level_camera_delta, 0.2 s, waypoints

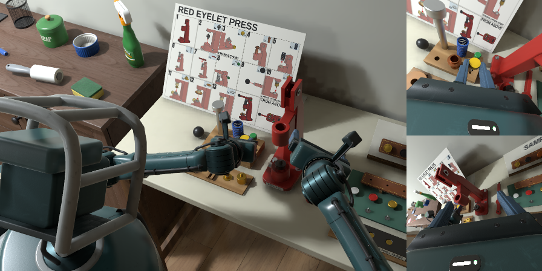R 165 828 741, 12 47 87, 85 41 -33, 100. L 8 987 919, 28 57 77, 95 -4 -31, 24. Base. Camera 1877, -7 72 69, 99 10 0

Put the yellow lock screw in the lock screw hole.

R500500500500500500500 L499497497474480493493
